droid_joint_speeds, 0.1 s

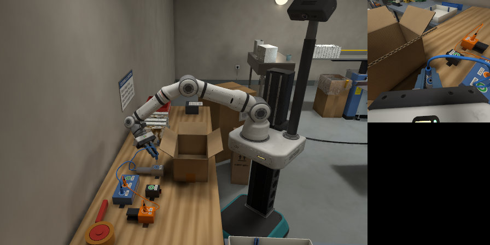R joints 44 65 65 35 95 -147, 551 -293 122, -3 82 -58, 100 4 0, 13. Torso joints 549. Base. Camera 1218 620 841, -63 -65 -43, -72 70 -1

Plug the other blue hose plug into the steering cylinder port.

[0.01, 0.06, -0.06, -0.01, 0.00, -0.01, 1.00, 0.000, 0.000, 0.000, 0.00]
